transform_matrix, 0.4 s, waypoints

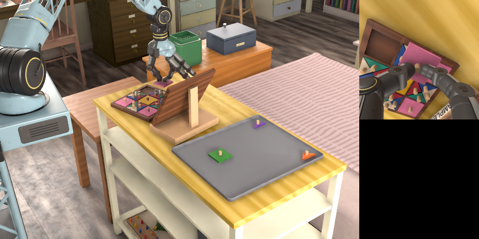R 665 376 97, 1 0 -100, 76 -65 1, 6, tips 0 -18 176, 30 126 156, 0 11 179, -30 126 156. Base. Camera -34 -1352 983, 35 79 -51, 90 -43 -4
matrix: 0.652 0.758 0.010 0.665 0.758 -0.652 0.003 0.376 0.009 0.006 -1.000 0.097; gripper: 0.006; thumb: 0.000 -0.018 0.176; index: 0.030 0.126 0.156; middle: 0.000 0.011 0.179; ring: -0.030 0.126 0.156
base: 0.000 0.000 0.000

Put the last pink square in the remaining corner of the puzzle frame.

matrix: 0.655 0.756 0.010 0.618 0.756 -0.655 0.001 0.431 0.007 0.006 -1.000 0.079; gripper: 0.000; thumb: 0.000 -0.013 0.174; index: 0.030 0.128 0.154; middle: 0.000 -0.001 0.174; ring: -0.030 0.128 0.153
